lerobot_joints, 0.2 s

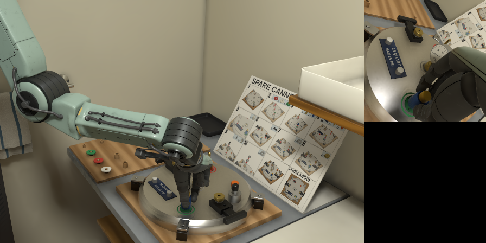R joints 102 20 70 37 -92 -94, 96 -506 95, 0 -2 -100, 99 -13 0, 13, tips 20 39 148, 31 76 150, 7 66 149, -13 51 68. Torso joints 816. Base. Camera -764 -607 696, 90 13 -41, 15 -99 3
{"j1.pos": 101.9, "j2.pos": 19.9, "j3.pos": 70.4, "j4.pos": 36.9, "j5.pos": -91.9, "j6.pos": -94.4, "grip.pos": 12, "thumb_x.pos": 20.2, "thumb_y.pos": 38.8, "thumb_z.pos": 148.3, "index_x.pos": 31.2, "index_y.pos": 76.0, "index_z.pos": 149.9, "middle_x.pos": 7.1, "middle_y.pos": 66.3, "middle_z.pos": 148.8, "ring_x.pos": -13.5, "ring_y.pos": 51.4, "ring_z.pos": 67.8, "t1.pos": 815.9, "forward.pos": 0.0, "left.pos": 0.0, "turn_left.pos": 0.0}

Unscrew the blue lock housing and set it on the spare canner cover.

{"j1.pos": 99.6, "j2.pos": 27.7, "j3.pos": 58.2, "j4.pos": 33.9, "j5.pos": -100.7, "j6.pos": -112.3, "grip.pos": 0, "thumb_x.pos": 23.0, "thumb_y.pos": 61.9, "thumb_z.pos": 140.2, "index_x.pos": 29.1, "index_y.pos": 63.4, "index_z.pos": 146.0, "middle_x.pos": 7.0, "middle_y.pos": 60.2, "middle_z.pos": 145.9, "ring_x.pos": -13.4, "ring_y.pos": 50.6, "ring_z.pos": 68.2, "t1.pos": 815.9, "forward.pos": 0.0, "left.pos": 0.0, "turn_left.pos": 0.0}
